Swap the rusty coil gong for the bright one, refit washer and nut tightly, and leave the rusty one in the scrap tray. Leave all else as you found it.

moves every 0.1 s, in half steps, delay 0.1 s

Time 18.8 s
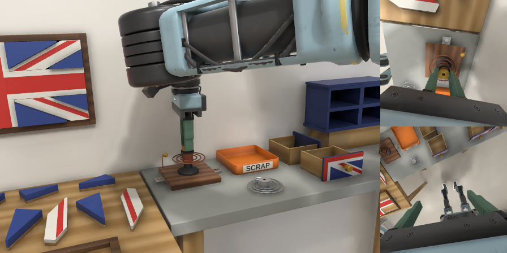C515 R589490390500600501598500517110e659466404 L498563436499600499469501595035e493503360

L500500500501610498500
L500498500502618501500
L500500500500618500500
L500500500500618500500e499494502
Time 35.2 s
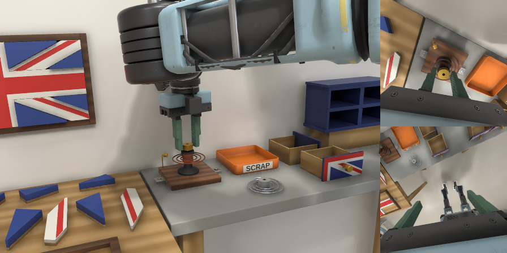C515 R589490390500600501598500517110e659466404 L498562436500600500595500531034e492502359

L500500500500618500500
L500498500500618500500
L500500500500616500500
L500500500500618500500e502494501
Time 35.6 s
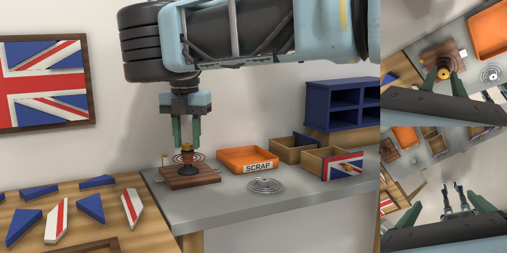C515 R589489390500600501598500517110e659466404 L498563436501600500584500446034e492502359

L500500500502618501500
L500498503502616501500
L500502500499616502500
L500500500500618500500e499494502
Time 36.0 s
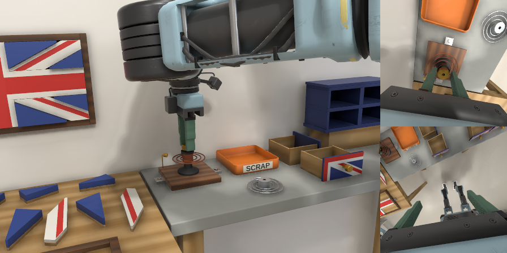C515 R589490390500600501598500517110e659466404 L498562436500600500512500401034e492501360

L500500500500602500466
L498500499500520500500
L500498500500432500500
L500500500500390500500
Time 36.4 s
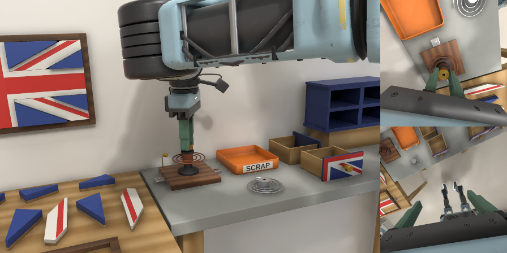C515 R589489390500600501598500517110e659466404 L498563436500600500494500400024e492501360

L500500500500382500500e500498500
L500500500500382500500
L500500500500382500500
L500500500500382500500e500498500
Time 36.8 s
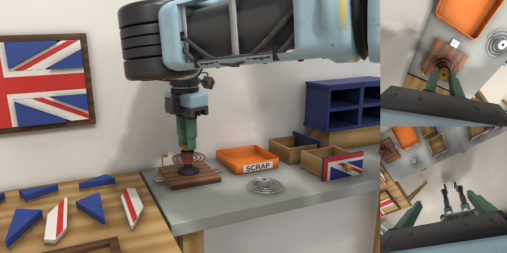C515 R589490390500600501598500517110e659466404 L498563436500600500574500433024e492502360

L500500500500382500500
L500500500500382500500
L500500500500382500500
L500500500500382500500e500498500
